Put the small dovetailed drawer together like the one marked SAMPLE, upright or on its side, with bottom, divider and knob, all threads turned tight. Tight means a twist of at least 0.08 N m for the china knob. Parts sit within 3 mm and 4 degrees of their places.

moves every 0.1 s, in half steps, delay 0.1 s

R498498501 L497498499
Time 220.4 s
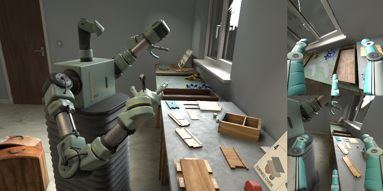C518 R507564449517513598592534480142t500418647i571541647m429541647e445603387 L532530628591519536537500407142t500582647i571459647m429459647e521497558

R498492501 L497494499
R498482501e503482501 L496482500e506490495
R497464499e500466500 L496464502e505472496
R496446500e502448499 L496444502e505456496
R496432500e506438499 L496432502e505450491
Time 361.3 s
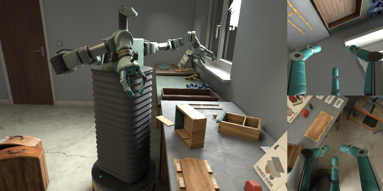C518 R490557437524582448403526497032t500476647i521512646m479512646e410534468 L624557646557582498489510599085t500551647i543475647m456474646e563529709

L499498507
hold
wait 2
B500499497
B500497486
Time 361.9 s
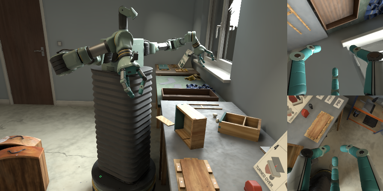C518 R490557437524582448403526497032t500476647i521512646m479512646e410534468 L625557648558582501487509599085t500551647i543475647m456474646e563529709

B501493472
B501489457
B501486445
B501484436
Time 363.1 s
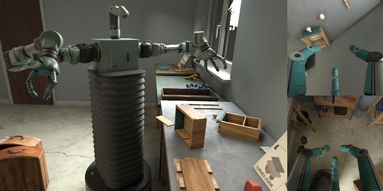C518 R398558428498582443413526541032t500476647i521512646m479512646e340534494 L614557553551582474534508594085t500551647i543475647m456474646e588529634

B500498489
hold
hold
hold
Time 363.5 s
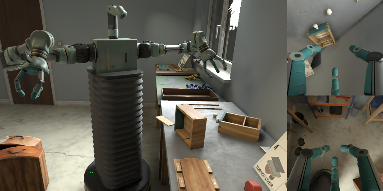C518 R392557430496582443414526544032t500476647i521512646m479512646e337534496 L612557547551582472537509593085t500551647i543475647m456474646e589529631

hold
hold
hold
hold
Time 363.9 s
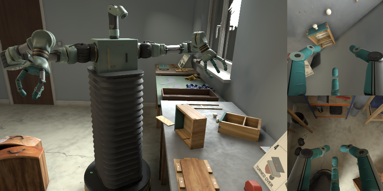C518 R392557429496582443414526544032t500476647i521512646m479512646e337534495 L612557547550582472537509593085t500551647i543475647m456474646e589529631

hold
hold
R500482504
R501462506502500499500
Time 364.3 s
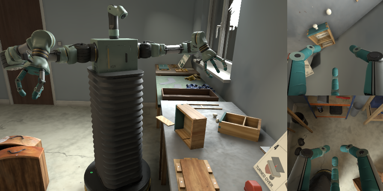C518 R392557430495582443414526544032t500476647i521512646m479512646e337534495 L612557548550582472537509593085t500551647i543475647m456474646e589529631

R501426513505500496500
R504392518506500495500
R506364522506500495500
R506348523505500496500
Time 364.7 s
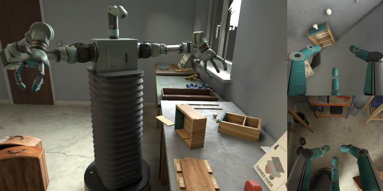C518 R393545431497584445415527545032t500476647i521512646m479512646e341529492 L612557548551582472537509593085t500551647i543475647m456474646e589529631

R507342525501500497500
R507344525498502496500
R506362523500508491500
R507390519506516484500e521406508
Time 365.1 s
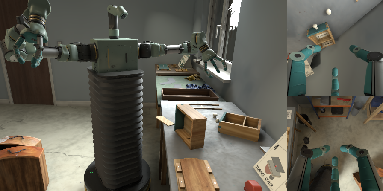C518 R394521435499584446416528546032t500476647i521512646m479512646e347515488 L612557548550582472537509593085t500551647i543475647m456474646e589529631

R509448509516534468500e510432513
R510502498527550453500e499470512
R512550488535564438500
R510574480541574431500
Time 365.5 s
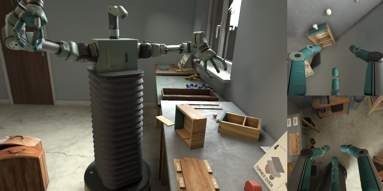C518 R396513436505589455433536564032t500476647i521512646m479512646e347507490 L612557548550582472537509593085t500551647i543475647m456474646e589529631

R510586473543580427500
R509586467543584427500
R508582459543588427500
R505578449543592430500
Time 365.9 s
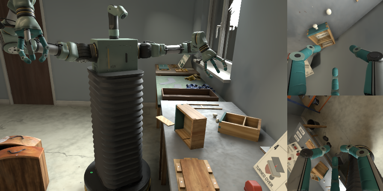C518 R399526433523592470477535591032t500476647i521512646m479512646e345513491 L612557547550582472537509593085t500551647i543475647m456474646e589529631

R503576439542596432500
R497578431541598435500
R489580419537602437500
R478584409534604440500
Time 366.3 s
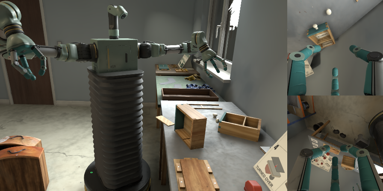C518 R400540422546585474544504590032t500476647i521512646m479512646e341523492 L612557548550582472537509593085t500551647i543475647m456474646e589529631

R470586402529604443500
R459588398525602444500
R452588396518598448500
R447590395511594453500e506526495
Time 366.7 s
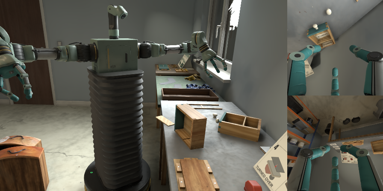C518 R396555405552575459582469548032t500476647i521512646m479512646e340529493 L612557548550582472537509593085t500551647i543475647m456474646e589529631

R444594394502588457500e508524490
R448596396495582460500
R461602401486572465500
R482606409479562468500
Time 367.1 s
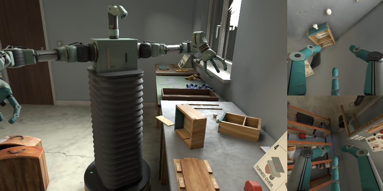C518 R387571386543564436585447504032t500476647i521512646m479512646e342533491 L612557548550582472537509593085t500551647i543475647m456474646e589529631

R518608425472542473500
R556606445469522477500
R591602473471502480500e560560457
R615596496476488480500e567554460
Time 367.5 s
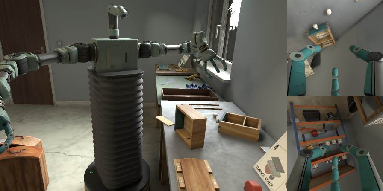C518 R387586374535550421576435492032t500476647i521512646m479512646e347539487 L612557547550582472537509593085t500551647i543475647m456474646e589529631

R626588519481478482500e563548464
R629582535486474484500e556546474
R629578551491470486500e554546478
R628576558493470485500e553548482
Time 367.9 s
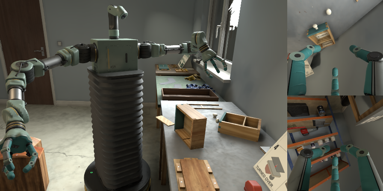C518 R409603375548535420568427509032t500476647i521512646m479512646e358550481 L612557547550582472537509593085t500551647i543475647m456474646e589529631

R625572566495468485500e555548481
R621570572498468486500e551548487
R615568582500468485500e549546491
R610564590502468486500e543546493
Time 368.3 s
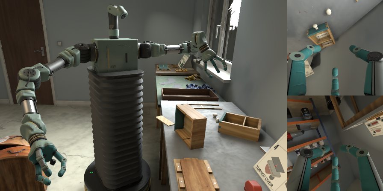C518 R430615386564529429559422522032t500476647i521512646m479512646e366557479 L612557548550582472537509593085t500551647i543475647m456474646e589529631

R607562598504468485500e542544496
R604560602506468484500e543546498
R605558604506470484500e549548497
R602558603506470484500
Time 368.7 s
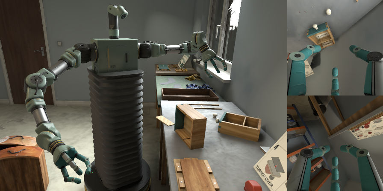C518 R448626402578525443548417529032t500476647i521512646m479512646e372565478 L612557548550582472537509593085t500551647i543475647m456474646e589529631

R600554606505470482500
R595550610507470481500
R587544621509470481500
R581536628510470480500
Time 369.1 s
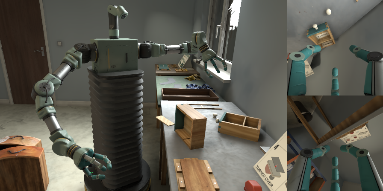C518 R465635420589518457534412533032t500476647i521512646m479512646e380573480 L612557548550582472537509593085t500551647i543475647m456474646e589529631

R577532634510470480500e539542513
R574528636512470479500e542542514
R572528637513472481500e546544514
R574526636513472481500
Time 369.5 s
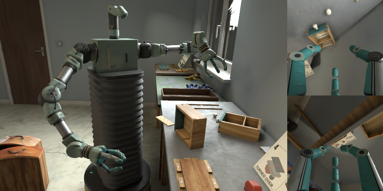C518 R477640440595511472520407532032t500476647i521512646m479512646e384579482 L612557548550582472537509593085t500551647i543475647m456474646e589529631

R572528637512472479500
R570524637512472479500
R564516640514472478500
R557506643515474475500
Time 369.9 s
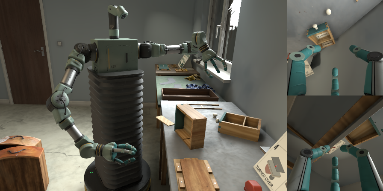C518 R490645465599500490503403526032t500476647i521512646m479512646e394589487 L612557548550582472537509593085t500551647i543475647m456474646e589529631

R550494647517474475500
R543486650516476473500
R539478652518476472500
R537478652518476472500
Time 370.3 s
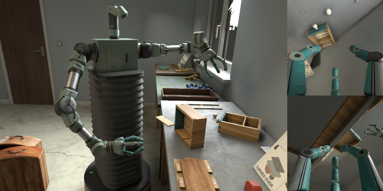C518 R498645487599488502488402517032t500476647i521512646m479512646e398595492 L613557548550582472537509593085t500551647i543475647m456474646e589529631

R539476652518476472500
R538476650518476472500e556542549
R537476646519476474500
R534478636517478475500
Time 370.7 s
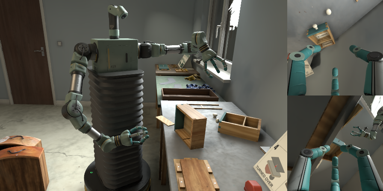C518 R505640515594470514469405502032t500476647i521512646m479512646e406604502 L612557548550582472537509593085t500551647i543475647m456474646e589529631

R526482609513482481500
R518486578509488487500
R508492542506494493500
R502494519
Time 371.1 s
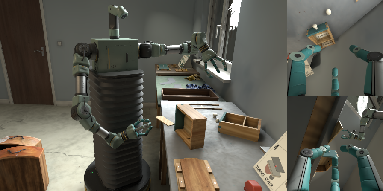C518 R509638532589460520460409492032t500476647i521512646m479512646e412608508 L613557548550582472537509593085t500551647i543475647m456474646e589529631

hold
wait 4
R496498500
hold
hold
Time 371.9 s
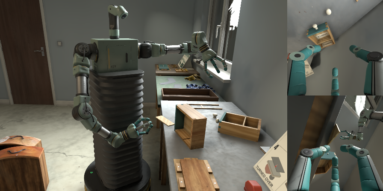C518 R509637534589458520459409491032t500476647i521512646m479512646e412609509 L612557548550582472537509593085t500551647i543475647m456474646e589529631

hold
R503496501498500505500
R507492501497500512500
R515484504494498525500
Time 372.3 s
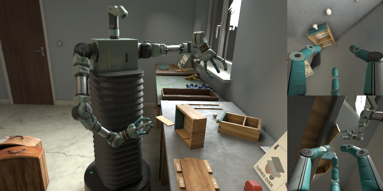C518 R510637534590461520461408491032t500476647i521512646m479512646e412608508 L612557548550582472537509593085t500551647i543475647m456474646e589529631

R522480505491498537500
R530476508489498547500e473452437
R535474510489498552500e477456445
R535478515490496544500e489468461
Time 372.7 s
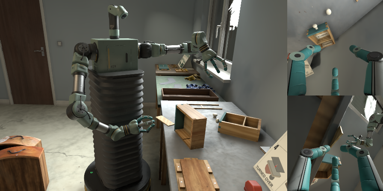C518 R514635534595480522480402496032t500476647i521512646m479512646e408604501 L612557548550582472537509593085t500551647i543475647m456474646e589529631

R534482515494496534500e499484478
R534488515496498520500e513494494
R534492511498498510500e523502503
R533496509e529504506
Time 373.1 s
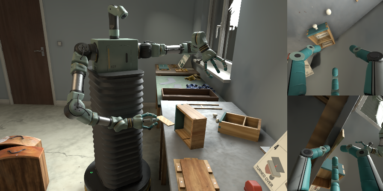C518 R521633537597499524499400500032t500476647i521512646m479512646e407600497 L613557548550582472537509593085t500551647i543475647m456474646e589529631

R528498509e529504506
R522498505
R515496504
hold
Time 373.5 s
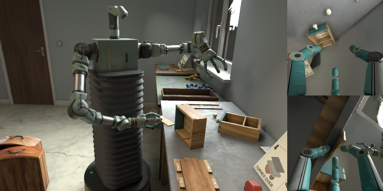C518 R525633538597499524499400500032t500476647i521512646m479512646e411601498 L613557548550582472537509593085t500551647i543475647m456474646e589529631

hold
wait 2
Rt500505500i496498500m504498500
hold
Rt500505500
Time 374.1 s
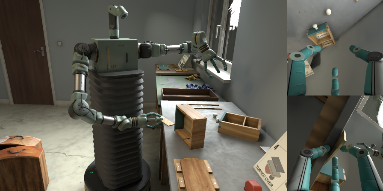C518 R526633538597499524499400500031t500477647i521512646m479512646e412601498 L612557548550582472537509593085t500551647i543475647m456474646e589529631

Rt500505500i496498500m504498500
Rt500505500i496498500m504498500
Rt500505500i496498500m504498500
Rt500505500i496498500m504498500
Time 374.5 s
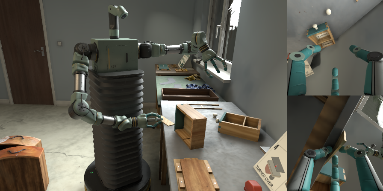C518 R526633538597499524499400500018t500484647i515509646m485509646e412601498 L612557548550582472537509593085t500551647i543475647m456474646e589529631

Rt500505500i496498500m504498500
Rt500505500i496497500m504498500
Rt500500499i496497500m504497500
Ri500499500m505497500
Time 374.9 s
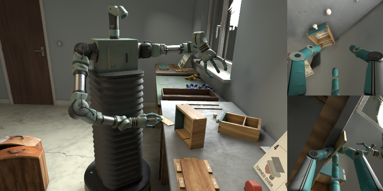C518 R526633538597499524499400500010t500488647i512507647m488508647e412601498 L612557548550582472537509593085t500551647i543475647m456474646e589529631

Rt500499499m505496499
Rt500507497i493496496m506496496
Rt500517492i480488487m517489487
Rt500526485i470483476m527483476
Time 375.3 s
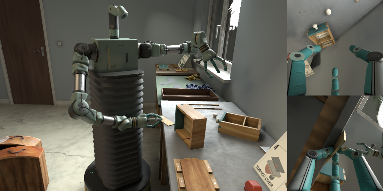C518 R526633538597499524499400500005t500487646i509506646m493506646e412601498 L612557548550582472537509593085t500551647i543475647m456474646e589529631

Rt500527483i472482476m527482475
Ri473482475
hold
hold
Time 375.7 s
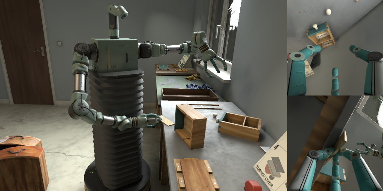C518 R526633538597499524499400500001t500490646i505505644m495505645e412601498 L612557548550582472537509593085t500551647i543475647m456474646e589529631

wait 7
R498496501
R496494502
R494486501
R489474501
R486454498
R481432498500502500500
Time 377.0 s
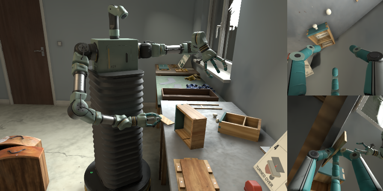C518 R525631538597499524499400500001t500490646i505505644m495505645e410601498 L613557548550582472537509593085t500551647i543475647m456474646e589529631

R481410493503502501500e454496495
R482394490505502502500e458486484
R481398473517504503500e468470469
R480422447535508508500e470462463
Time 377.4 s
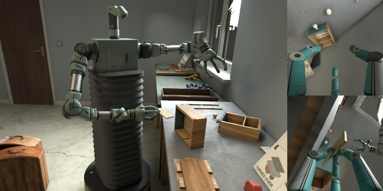C518 R522617536597500523501400498001t500490646i505505644m495505645e403600497 L612557548550582472537509593085t500551647i543475647m456474646e589529631

R476458414557516513500e457470474
R471488385576522518500e443488495
R466502368590524518500e431508518
R463504358597524515500
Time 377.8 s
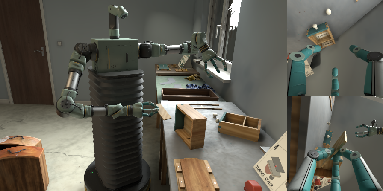C518 R519611522599502515507406466001t500490646i505505644m495505645e396595492 L613557548550582472537509593085t500551647i543475647m456474646e589529631

R463494354599522509500
R465480353601518504500
R473464356603510503500
R485444362604500505500
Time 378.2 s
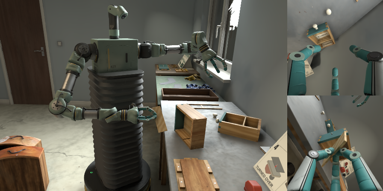C518 R514609495600504505506446416001t500490646i505505644m495505645e385600500 L612557548550582472537509593085t500551647i543475647m456474646e589529631

R503428373594490514500
R524422385577482528500
R539436403555478538500
R546466419530480546500
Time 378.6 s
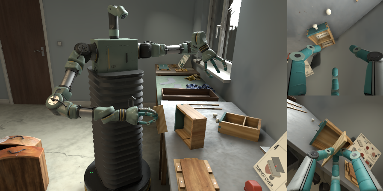C518 R517599475598512516518491402001t500490646i505505644m495505645e391584484 L612557548550582472537509593085t500551647i543475647m456474646e589529631

R543504441513484542500
R537542465501490530500
R535560486
R541554503
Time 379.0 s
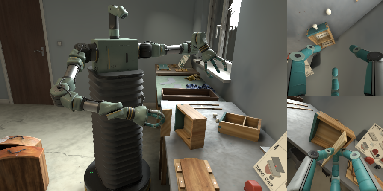C518 R524603468592530524526500403001t500490646i505505644m495505645e403573476 L613557548550582472537509593085t500551647i543475647m456474646e589529631

R544534510499500503500
R539516513
R528506509
hold
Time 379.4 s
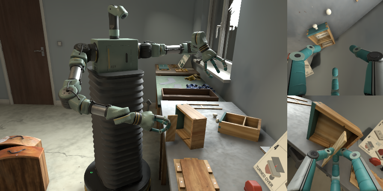C518 R531608469592531525526500403001t500490646i505505644m495505645e411576478 L613557548550582472537509593085t500551647i543475647m456474646e589529631

hold
hold
R496496502
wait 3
R506496504
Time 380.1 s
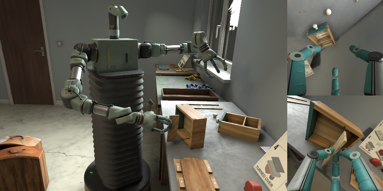C518 R532608469592531524526500403001t500490646i505505644m495505645e412576478 L612557548550582472537509593085t500551647i543475647m456474646e589529631

R516498506500498500500
R528498509499496498500
R534498511
R531498510
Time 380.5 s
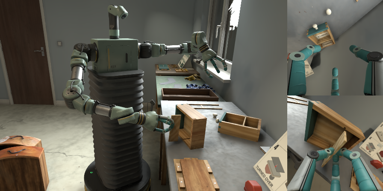C518 R536608470592531526527500404001t500490646i505505644m495505645e416577479 L612557548550582472537509593085t500551647i543475647m456474646e589529631

R521498508500498500500
hold
hold
R498496501
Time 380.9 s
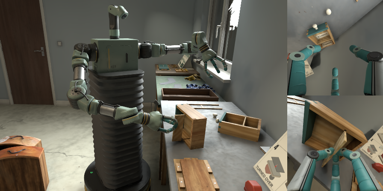C518 R539609471591531527528500404001t500490646i505505644m495505645e419577479 L613557548550582472537509593085t500551647i543475647m456474646e589529631

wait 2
R501496502
R503496503
R506496504
R509496505
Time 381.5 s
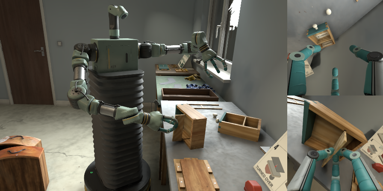C518 R539609471591531527528500404001t500490646i505505644m495505645e420577479 L612557548550582472537509593085t500551647i543475647m456474646e589529631

R509496505
R508496503499502498500
R505496502500502496500
R503496503501500493500
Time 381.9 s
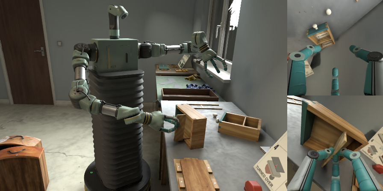C518 R541608472592530526528499404001t500490646i505505644m495505645e422577480 L613557548550582472537509593085t500551647i543475647m456474646e589529631

R504498505501500493500
R504498505503500492500
hold
Ri474482476
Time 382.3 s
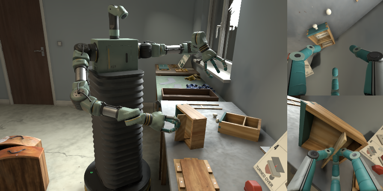C518 R542608472593526526528499404001t500490646i505505644m495505645e423580482 L612557548550582472537509593085t500551647i543475647m456474646e589529631

hold
R498498501
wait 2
R498494501
hold
R497492503
